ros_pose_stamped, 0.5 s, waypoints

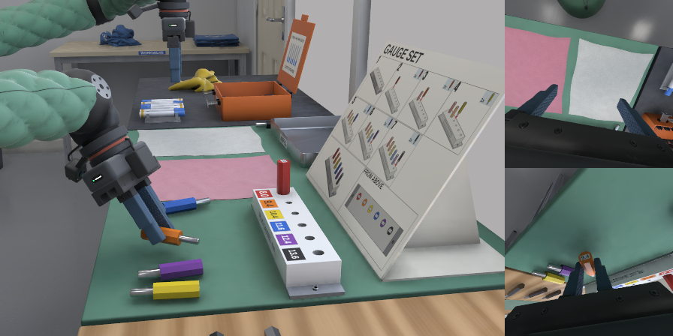R 631 -317 38, 49 -19 -85, 37 93 0, 20. L 643 220 180, 0 0 -100, 0 100 0, 110. Base. Camera 691 -1043 362, 9 95 -31, 100 -10 0
right_pose: {position: {x: 0.6309, y: -0.3172, z: 0.0378}, orientation: {x: 0.182, y: 0.945, z: -0.050, w: 0.268}}
right_gripper: {position: 0.0203}
left_pose: {position: {x: 0.6425, y: 0.2200, z: 0.1800}, orientation: {x: 0.000, y: -1.000, z: -0.001, w: 0.001}}
left_gripper: {position: 0.1100}
base: {forward: 0.0000, left: 0.0000, turn_left: 0.000}

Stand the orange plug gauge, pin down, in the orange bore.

right_pose: {position: {x: 0.6961, y: -0.2928, z: 0.0813}, orientation: {x: 0.288, y: 0.957, z: -0.004, w: 0.021}}
right_gripper: {position: 0.0005}
left_pose: {position: {x: 0.6429, y: 0.2206, z: 0.1796}, orientation: {x: 0.000, y: -1.000, z: 0.000, w: 0.001}}
